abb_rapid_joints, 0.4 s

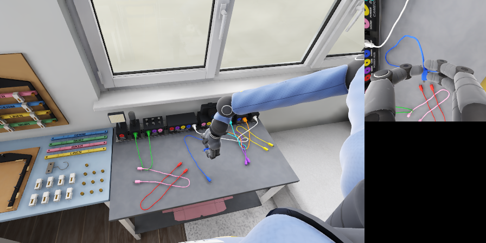R joints 77 56 -114 115 -53 -28 -46, 608 -282 114, 17 0 -99, -98 -14 -17, 3, tips 0 -16 159, 15 6 160, -15 13 160. Torso joints 892. Base. Head -16 49. Camera 131 37 961, 63 -21 -75, -28 -96 3
MoveAbsJ [76.7,55.6,-113.6,115.2,-52.9,-28.0,-45.6], vmax, fine, tool0;
g_MoveTo 3.1;
Set_thumb [0.0,-15.8,158.8];
Set_index [15.2,6.2,160.3];
Set_middle [-15.2,13.4,160.2];
Set_torso [892.3];
Set_base [0.0,0.0,0.0];
Set_head [-16.3,48.8];

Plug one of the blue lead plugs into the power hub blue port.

MoveAbsJ [75.2,48.8,-110.1,110.7,-61.3,-32.2,-10.3], vmax, fine, tool0;
g_MoveTo 0.0;
Set_thumb [0.0,3.3,146.5];
Set_index [15.2,-9.7,150.3];
Set_middle [-15.2,-2.9,151.1];
